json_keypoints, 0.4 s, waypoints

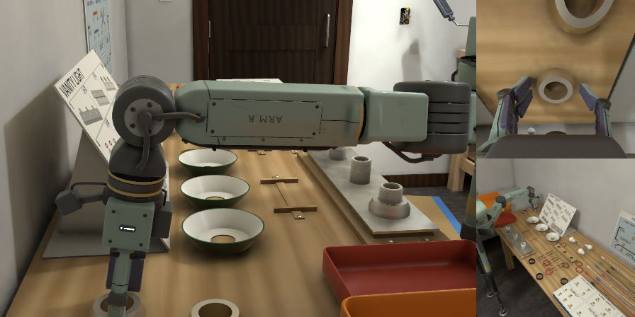R 907 210 875, 16 -3 -99, 17 99 0, 85. Base. Camera 917 809 1253, -24 -92 -31, -97 25 1
{"arm": {"points": [887.0, 214.4, 993.7, 897.7, 158.8, 875.6, 915.7, 262.2, 875.1]}, "base": [0.0, 0.0, 0.000]}

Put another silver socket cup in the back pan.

{"arm": {"points": [887.6, 214.2, 988.8, 898.5, 158.6, 870.7, 916.4, 262.0, 870.3]}, "base": [-0.1, 0.0, 0.000]}
